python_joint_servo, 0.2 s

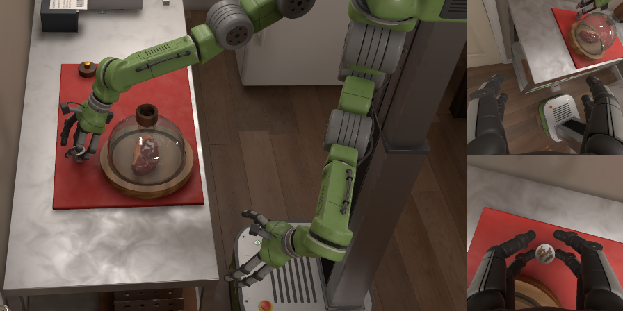R joints -19 40 14 26 16 -60 106, 724 24 54, 45 15 -88, 33 -95 0, 27, tips 18 -22 147, 18 21 147, -18 23 147, -18 -24 147. L joints 72 -36 85 50 100 -145 76, 324 426 169, 52 -44 -73, -30 -90 33, 126, tips 18 74 147, 18 -74 147, -18 -74 147, -18 74 147. Torso joints 798. Base. Camera 544 1321 1414, -13 -68 -72, -99 8 10
right.servo_j([-0.331, 0.705, 0.238, 0.451, 0.283, -1.052, 1.852])
right.gripper.move(0.027)
right.move_thumb(0.018, -0.022, 0.147)
right.move_index(0.018, 0.021, 0.147)
right.move_middle(-0.018, 0.023, 0.147)
right.move_ring(-0.018, -0.024, 0.147)
left.servo_j([1.253, -0.637, 1.479, 0.880, 1.754, -2.531, 1.330])
left.gripper.move(0.126)
left.move_thumb(0.018, 0.074, 0.147)
left.move_index(0.018, -0.074, 0.147)
left.move_middle(-0.018, -0.074, 0.147)
left.move_ring(-0.018, 0.074, 0.147)
torso.move(0.798)
base.move(0.000, 0.000, 0.000)

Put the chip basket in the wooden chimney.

right.gripper.move(0.028)
right.move_index(0.018, 0.022, 0.147)
right.move_middle(-0.018, 0.022, 0.146)
right.move_ring(-0.018, -0.022, 0.146)
